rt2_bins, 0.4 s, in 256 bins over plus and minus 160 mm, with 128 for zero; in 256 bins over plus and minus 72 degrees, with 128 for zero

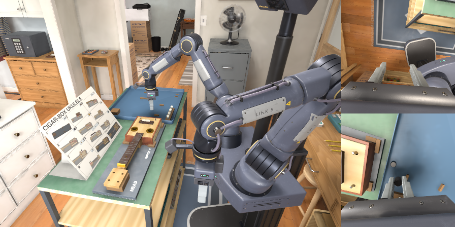R 398 -486 939, 1 0 -100, 3 -100 0, 18. L 299 321 1116, 1 -1 -100, -30 -96 0, 58. Base. Camera 436 727 1606, -11 -85 -51, -99 14 -2

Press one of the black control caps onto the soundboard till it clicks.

0 121 196 146 128 128 139 255 128 128 128 128 128 128 120 128 128 128
